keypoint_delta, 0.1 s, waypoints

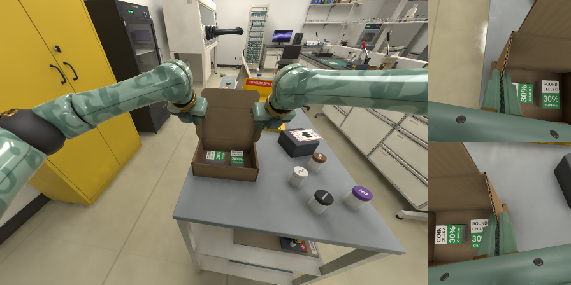R 165 271 427, -3 83 56, 100 0 5, 3. L -64 267 454, 14 83 55, 97 0 -25, 2. Base. Head 6 39. Camera 1305, 0 63 78, 100 0 0

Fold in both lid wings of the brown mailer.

R473501502525499503533499492 L527502497476500508465500498 B500500500 E499500
